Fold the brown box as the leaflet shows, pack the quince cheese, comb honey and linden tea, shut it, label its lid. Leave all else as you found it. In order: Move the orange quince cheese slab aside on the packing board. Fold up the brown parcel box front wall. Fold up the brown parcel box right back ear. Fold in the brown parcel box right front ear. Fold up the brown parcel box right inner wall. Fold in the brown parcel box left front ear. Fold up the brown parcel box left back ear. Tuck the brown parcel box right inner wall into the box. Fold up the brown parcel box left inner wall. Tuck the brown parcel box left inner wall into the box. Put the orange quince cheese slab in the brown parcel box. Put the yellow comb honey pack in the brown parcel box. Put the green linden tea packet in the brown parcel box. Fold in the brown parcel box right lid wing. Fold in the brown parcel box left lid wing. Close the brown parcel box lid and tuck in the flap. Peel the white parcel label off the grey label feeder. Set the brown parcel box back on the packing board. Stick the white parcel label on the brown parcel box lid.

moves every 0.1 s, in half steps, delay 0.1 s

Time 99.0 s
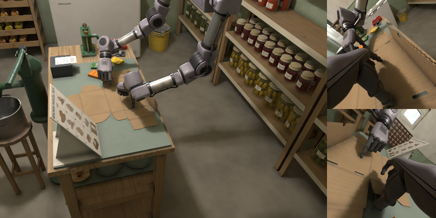C541 R440719556502597474510474404034t515513611i524580612m505543574r489540566l473537559e501648615 L471722528499600501544501410072t515514622i526397625m505457575r489460566l473462560e555653511

R528470440500500500500 Lt500494502
R531496431t500501500
R528520437
R523540447
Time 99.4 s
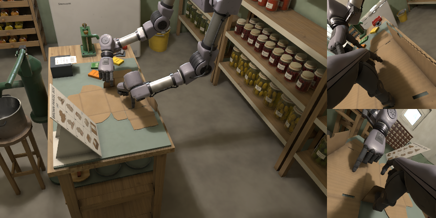C541 R445713544502597474510474404034t515513611i524580612m505543574r489540566l473537559e507650610 L471722528499600502544502410072t515515622i526398625m505457575r489460566l473462560e555653511

R519548462
R513538479
R509518494
Rt500500501
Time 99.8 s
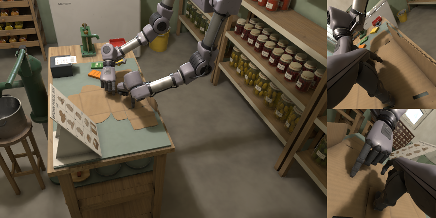C541 R448720535502597474510474404033t516514610i524580612m505543574r489540566l473537559e505649603 L471722528499600502544502410072t515514622i526398625m505457575r489460566l473462560e555653511

R508504500 Lt500493501
R509470497
R507434499t500499502
R501414513
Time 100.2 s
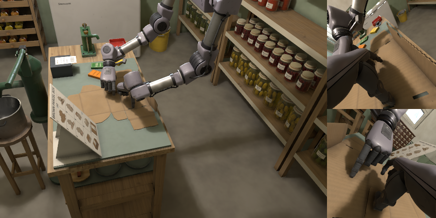C541 R448718535502597475510475404033t516514611i524580612m505543574r489540566l473537559e507649603 L471722528499600501544502410072t515514622i526397625m505457575r489460566l473462560e555653511

R497420525
R498452521
R501482510t500500499
R504500504
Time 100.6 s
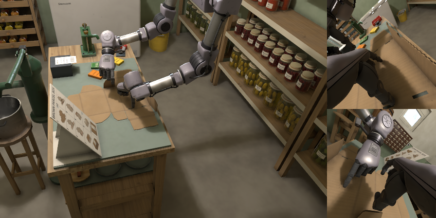C541 R447703538502597474510474404033t516513612i524580612m505543574r489540566l473537559e511651607 L471722528499600501544501410072t515514622i526397625m505457575r489460566l473462560e555653511

hold
hold
hold
hold
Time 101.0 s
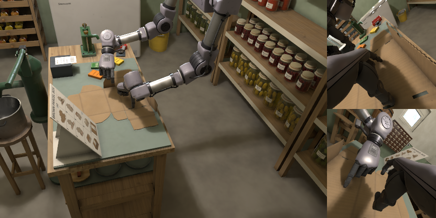C541 R447703538502597474510474404033t516513611i524580612m505543574r489540566l473537559e511651607 L471722528499600501544501410072t515514622i526397625m505457575r489460566l473462560e555653511

hold
Lt501494502
hold
hold
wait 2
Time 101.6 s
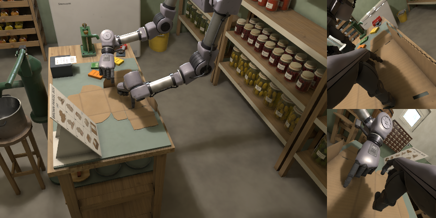C541 R447703538502597474510474404033t516513611i524580612m505543574r489540566l473537559e511651607 L471722528499600502543502410072t515514622i526398625m505457575r489460566l473462560e555653511

hold
hold
hold
Lt500494501
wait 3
Lt501493502
hold
hold
Lt500493502
Lt500493501
hold
Lt500494501
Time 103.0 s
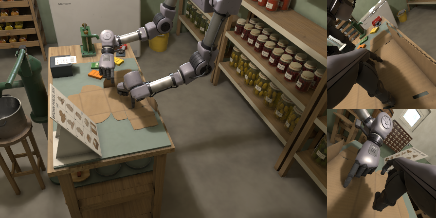C541 R447703538502597474510474404033t516513611i524580612m505543574r489540566l473537559e511651607 L471722528499600501543502410072t515514622i526398625m505457575r489460566l473462560e555653511

Lt501493502
hold
R513500519503498500500t500497504i500503505
R526500541507496504500t499493510i500506509 Lt500492502
R537500558508494506500t500492512i501509511
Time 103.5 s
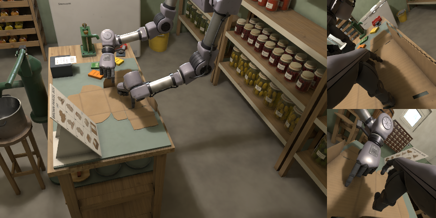C541 R448702540502597475511475404037t515511614i524582616m505543574r489540566l473537559e511651608 L471722528499600501543502410072t515514622i526398625m505457575r489460566l473462560e555653511

R542498560508494506500t500489509i501510508 Lt500493502
R539496560510494504500t500491504i501510504
R539498560510494504500t500490501i501509501
R537498561510492507500t500490499i501509499
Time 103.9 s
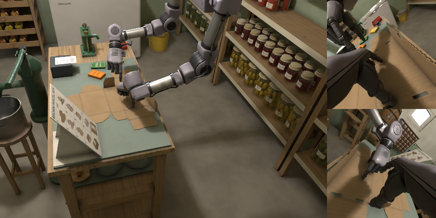C541 R456702553498598482516483403057t515498625i525596626m505543574r489540566l473537559e519653617 L471722528499600501544502410072t515514622i526398625m505457575r489460566l473462560e555653511

R539500560510492507500t500491498i500507499 Lt500494501
R539498560510494504500
R540498561510494504500 Lt500494501
R537498561510494504500
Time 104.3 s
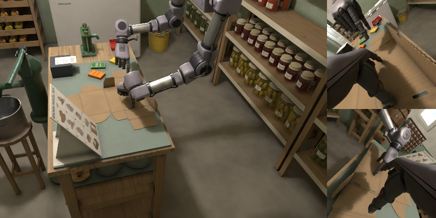C541 R463701566494599489521490403071t515488623i526605625m505543574r489540566l473537559e526652628 L471722528499600501544501410072t515514622i526397625m505457575r489460566l473462560e555653511

R537500561508492506500
R539498560510492507500
R539498560511494506500
R539498560510494504500
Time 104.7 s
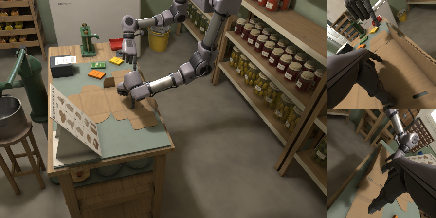C541 R470700579489599495527498404072t515487623i526605625m505543574r489540566l473537559e533649641 L471722528499600501544501410072t515514622i526397625m505457575r489460566l473462560e555653511

R539498563510494504500
R535510553508494506500
R528528543507496504500
R518550527504498501500
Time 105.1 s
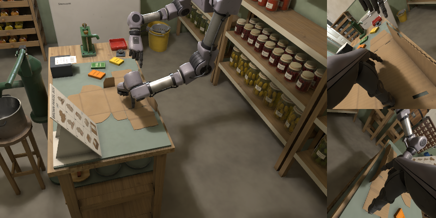C541 R476701590485599501531505405072t515487623i526605625m505543574r489540566l473537559e538643653 L471722528499600501544502410072t515514622i526397625m505457575r489460566l473462560e555653511

R510572513
R486562503
R452530497
R430504479503500497500
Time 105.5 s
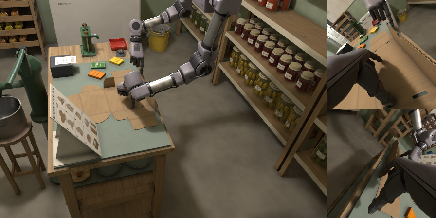C541 R475713593485599502531507405072t515487623i526605625m505543574r489540566l473537559e540644651 L471722528499600501544501410072t515514622i526397625m505457575r489460566l473462560e555653511

R433500454504500490500
R456504429506500483500
R485510414506500480500
R521518418504500487500
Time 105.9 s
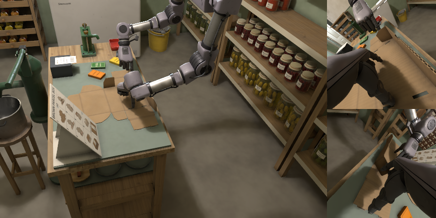C541 R463714582493600505532507406071t515487623i526603625m505543574r489540566l473537559e526650638 L471722528499600501543502410072t515514622i526397625m505457575r489460566l473462560e555653511

R549522438503500494500i500503499
R560522464
R551516484i500503499
R531508498
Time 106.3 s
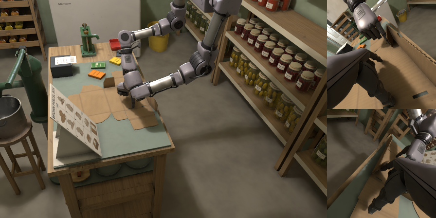C541 R472718570497600507533507406071t515487623i526604625m505543574r489540566l473537559e529653625 L471722528499600501543501410072t515514622i526397625m505457575r489460566l473462560e555653511

R516504502
R490498507
R460490516
R442476535
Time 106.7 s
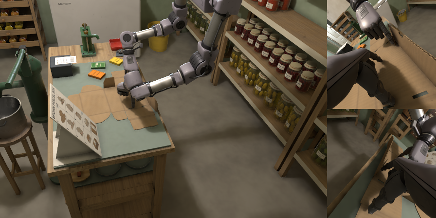C541 R472718570497600507533507406072t515487623i526606624m505543574r489540566l473537559e531653625 L471722528499600501544501410072t515514622i526397625m505457575r489460566l473462560e555653511

R446468553
R465458550i500499500 Lt501494502
R487448530
R501442513
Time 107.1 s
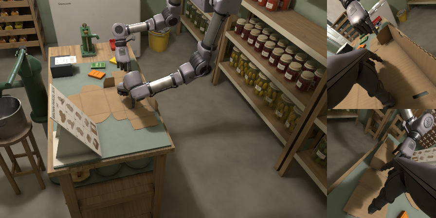C541 R461710579497600507533507406072t515487623i526605625m505543574r489540566l473537559e522651631 L471722528499600502543502410072t515515622i526398625m505457575r489460566l473462560e555653511

R506440509
R506456509
Lt501493501
hold
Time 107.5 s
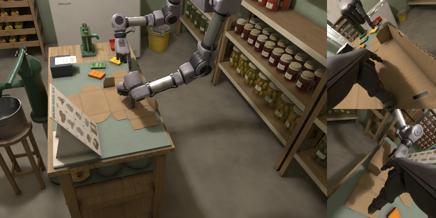C541 R461699581497600507533507406072t515487623i526605624m505543574r489540566l473537559e521650636 L471722528499600502543502410072t515514622i526398625m505457575r489460566l473462560e555653511

R506502500
Lt501493502
hold
hold
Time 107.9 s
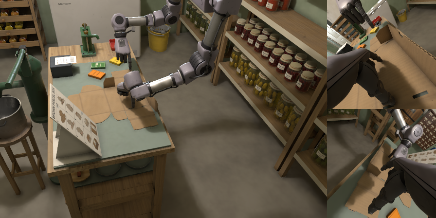C541 R462699580497600507533507406072t515487623i526605624m505543574r489540566l473537559e521650636 L471722528499600501543502410072t515514622i526397625m505457575r489460566l473462560e555653511

hold
hold
hold
Lt501493501
Lt500494501
hold
Lt501493502
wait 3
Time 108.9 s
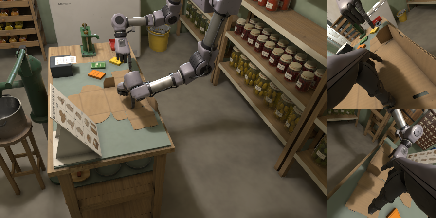C541 R462700580497600507533507406072t515487623i526605624m505543574r489540566l473537559e521650636 L471722528499600501543502410072t515514622i526398625m505457575r489460566l473462560e555653511

Lt500492502
Lt500493502
hold
Lt500494501
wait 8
R501502510496502499500t501501500i500497501
R497504517494502497500t500504501i499491501
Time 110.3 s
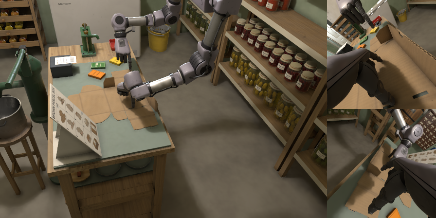C541 R462700580497600507533507406072t515487623i526605624m505543574r489540566l473537559e521650636 L471722528499600501543501410072t515514622i526397625m505457575r489460566l473462560e555653511

R496508521494502497500t500507501i499488501
R496508518493502499500t500509501i499489500
R497506520493504499500t500510501i499490495
R497506520493504499500t500510498i499490491
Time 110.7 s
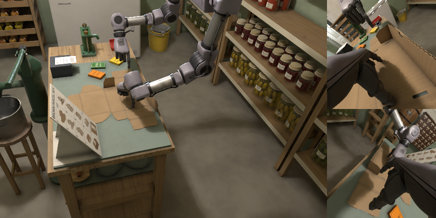C541 R460700584499600502531502405058t515495624i525592625m505543574r489540566l473537559e520648640 L471722528499600501543501410072t515514622i526397625m505457575r489460566l473462560e555653511

R497508520493502499500t500511492i500495493
R497508517492502497500t500510489i500496493
R497508517493502496500t500505493i500497495
R497510517494502497500t500504494
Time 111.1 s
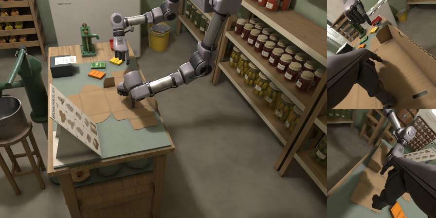C541 R459702587500600496529496404038t515510617i524582616m505543574r489540566l473537559e519647643 L471722528499600501543501410072t515514622i526397625m505457575r489460566l473462560e555653511

R498510516493502499500t500507500i499494499m500500499r500500499l500500499
R500514514493502499500t500500499i500500499m500500501r500501500l500500501
R498534521496502499500t500499498m500500501l500500501
R495556527r500500501
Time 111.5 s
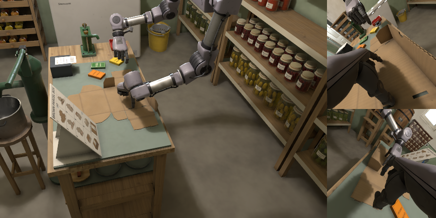C541 R457704590502600491528491404030t515515614i524577613m505543574r489540565l473537559e518646645 L471722528499600501543501410072t515514622i526397625m505457575r489460566l473462560e555653511

R497570523i500501500
R497572514500500500500
R501568507m500500499
R503560503
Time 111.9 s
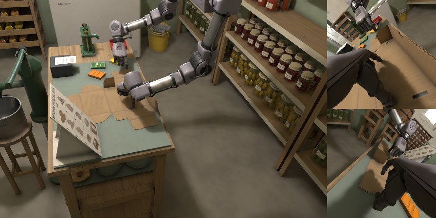C541 R456717594503599490527489404033t515513611i524579612m505543575r489540566l473537560e515647642 L471722528499600501543501410072t515514622i526397625m505457575r489460566l473462560e555653511

R506536500
R507514496
R511506489
R513506482
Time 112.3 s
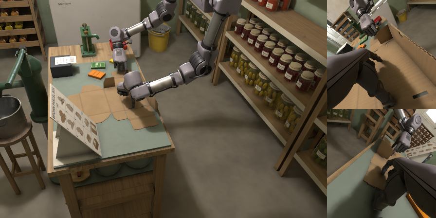C541 R455724594502600490527490404033t516514610i524579612m505544574r489540566l473537560e513647639 L471722528499600501543502410072t515514622i526397625m505457575r489460566l473462560e555653511

R516506479t499499502
R516506482
R513506487
R511506492
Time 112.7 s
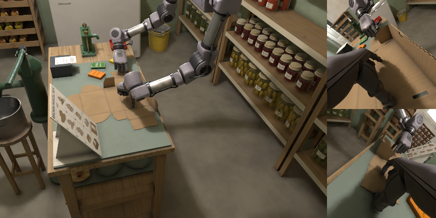C541 R457724590502600491527491404034t515512610i524579612m505544574r489540566l473537560e515648637 L471722528499600501543502410072t515514622i526397625m505457575r489460566l473462560e555653511

R510498493t500502501
R510488493
R511472492t500503500
R511456486t500504499
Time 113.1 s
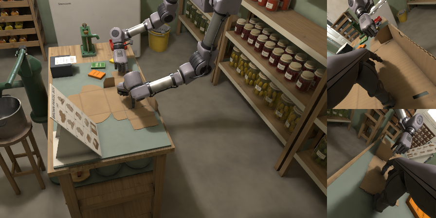C541 R457723590502600491527491404036t515510613i524579612m505544574r489540566l473537560e516648637 L471722528499600501543502410072t515514622i526398625m505457575r489460566l473462560e555653511

R514452478t501505499
R519456468t501506498
R522464459t501507498
R523472455t501508497
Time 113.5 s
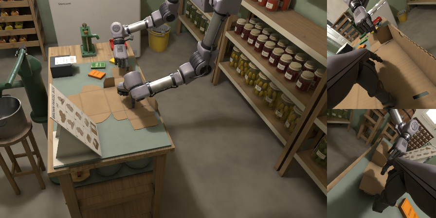C541 R458714587502600491527491404037t515509613i524579612m505544574r489540566l473537560e519648639 L471722528499600502543502410072t515515621i526398625m505457575r489460566l473462560e555653511

R520486463t501509497
hold
hold
hold
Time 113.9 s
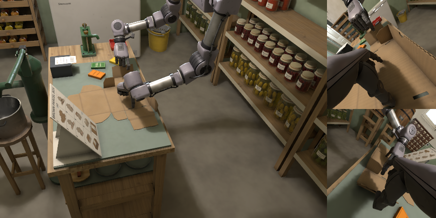C541 R460709581502600491527491404030t516516609i524579612m505544574r489540566l473537560e520649638 L471722528499600502543502410072t515515621i526398625m505457575r489460566l473462560e555653511

Rt500502502
Rt500502502
Rt500501503
hold
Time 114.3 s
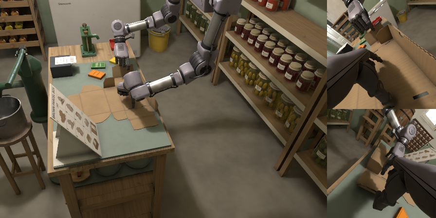C541 R460709581502600491527491404031t516515609i524579612m505544574r489540566l473537560e520649637 L471722528499600502543502410072t515515621i526398625m505457575r489460566l473462560e555653511

Rt500502503
Rt500502503
Rt500503503
Rt500503503
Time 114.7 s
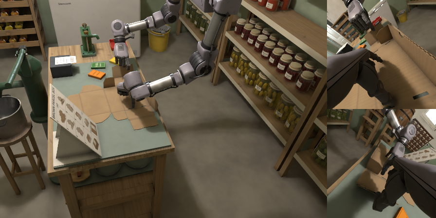C541 R460709581502600491527491404034t516513610i524579612m505544574r489540566l473537560e520649637 L471722528499600502543502410072t515515621i526398625m505457575r489460566l473462560e555653511

hold
Rt500505502
Rt500506502
Rt500507501
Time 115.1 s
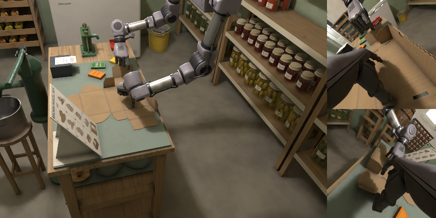C541 R460708581502600491527491404036t515511612i524579612m505544574r489540566l473537560e520649638 L471722528499600502543502410072t515515621i526398625m505457575r489460566l473462560e555653511

hold
Rt500508500
Rt500508500
Rt500508500
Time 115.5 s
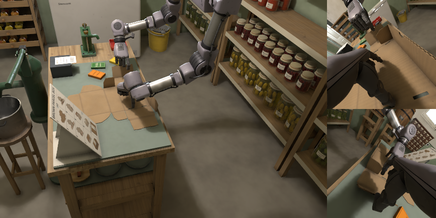C541 R460708581502600492527491404035t515511612i524579612m505544574r489540566l473537560e520649638 L471722528499600502543502410072t515515621i526398625m505457575r489460566l473462560e555653511

hold
Rt500508501
hold
hold
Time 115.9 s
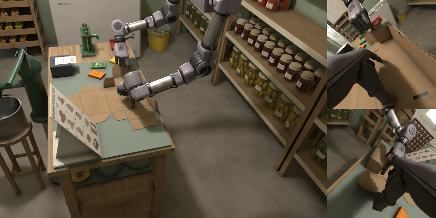C541 R460708581502600491527491404033t516513611i524579612m505544574r489540566l473537560e520649638 L471722528499600502543502410072t515515621i526398625m505457575r489460566l473462560e555653511

hold
Rt499507501
hold
R507506501494500497500t499506501
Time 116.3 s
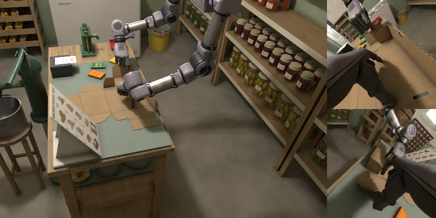C541 R460708581502600491527491404032t515514611i524579612m505544574r489540566l473537560e520649638 L471722528499600502543502410072t515515621i526398625m505457575r489460566l473462560e555653511

R501490516484500496500
R495484532480500494500
R490502544482500496500t500499500
R488524545484500496500t501495499
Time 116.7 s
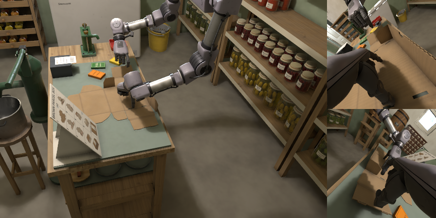C541 R459706585505598482527482406027t515519612i524579612m505544574r489540566l473537560e519648641 L471722528499600501543502410072t515514622i526397625m505457575r489460566l473462560e555653511

R490538544487500496500t501494499
R491546539492500497500
R494566528496500499500t500498500
R500570514
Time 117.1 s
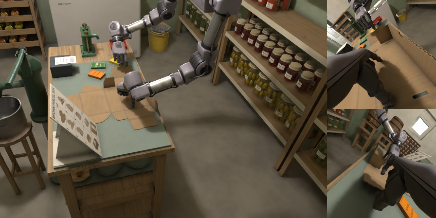C541 R456715593507596474526473407033t516514611i524579612m505544574r489540566l473537560e514646643 L471722528499600501543502410072t515514622i526397625m505457575r489460566l473462560e555653511

R507544496500500500500
R513504482
R522462468500494500500
R526434461500490500500
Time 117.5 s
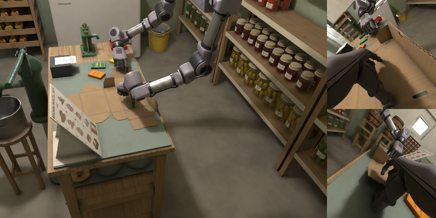C541 R457721591507596473527472408033t515513611i524579612m505544574r489540566l473537560e511647639 L471722528499600501543501410072t515514622i526397625m505457575r489460566l473462560e555653511

R525432462500492500500
R520442466
R516450470
R517450466
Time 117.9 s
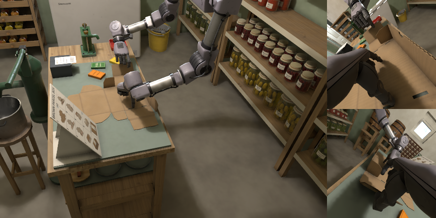C541 R461707583508596474531472409033t515513611i524579612m505544574r489540566l473537560e517648640 L471722528499600501543501410072t515514622i526397625m505457575r489460566l473462560e555653511

R520456461
R523460452t500501500
R523464449
R523468449t500503497i500497497
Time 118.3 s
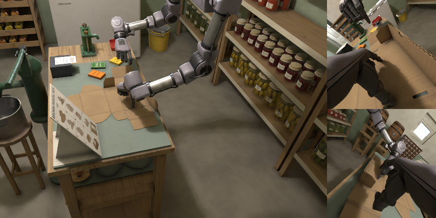C541 R464698574508596474531472409033t515513611i524579612m505544574r489540566l473537560e521649638 L471722528499600501543501410072t515514622i526397625m505457575r489460566l473462560e555653511

R522480451t500504499i500496499r500500499l500500499
R523488449t500500499i500500499
R523492449t500502500i500498500
R525498448t500508498i499492497m500500498r500500498l500501498
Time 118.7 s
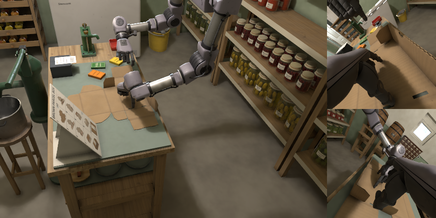C541 R469693563508596474531472409030t515516609i524577610m505544574r489540566l473537559e524651630 L471722528499600501543501410072t515514622i526397625m505457575r489460566l473462560e555653511

R525514442t500501499i500499499m500500501r500500501l500500501
R526530441t500502499i500499500m500500501r500500501l500500501
R520542458i500499500
R513550479t500500501i500500501
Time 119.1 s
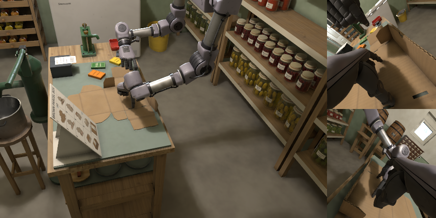C541 R473697550509596473531472409024t515520608i523573609m505543574r489540566l473538559e528653619 L471722528499600501543501410072t515514622i526397625m505457575r489460566l473462560e555653511

R507554496t500502500i500498500
R503548503t500501500i500500501
R501530504i500499500
R501504510
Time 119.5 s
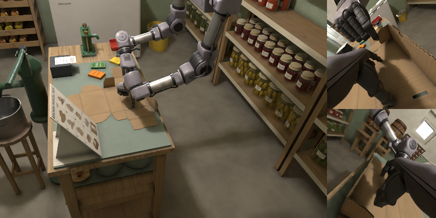C541 R474707549509596473531472409022t516521608i523572610m505544574r489540566l473538560e528653616 L471722528499600501543501410072t515514622i526397625m505457575r489460566l473462560e555653511

R497474525
R491458539503500500500
R487462549
R487476552503500500500
